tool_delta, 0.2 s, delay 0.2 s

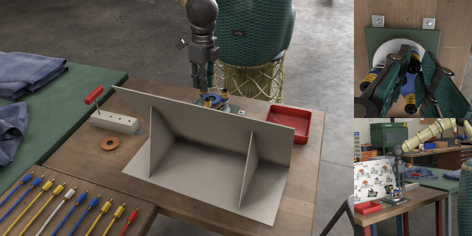R 47 543 859, -1 100 0, 61 1 79, 17. Camera 658, -4 62 78, 100 7 0

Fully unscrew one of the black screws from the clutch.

R499500500500499399483
